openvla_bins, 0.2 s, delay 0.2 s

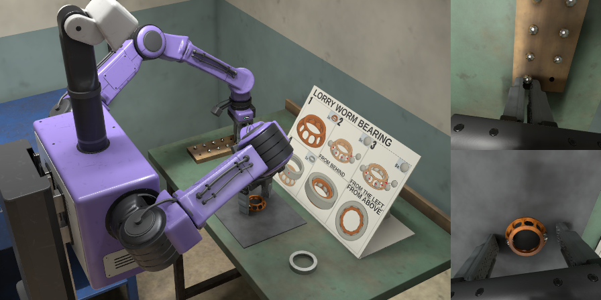R 84 143 1638, 1 83 56, 67 -42 61, 87. L 47 -35 1874, 0 83 56, -37 -52 77, 11. Base. Camera 1911, -1 -83 -56

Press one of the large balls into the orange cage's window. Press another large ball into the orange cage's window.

129 120 121 128 129 128 235 135 135 103 128 132 130 23 128 128 128
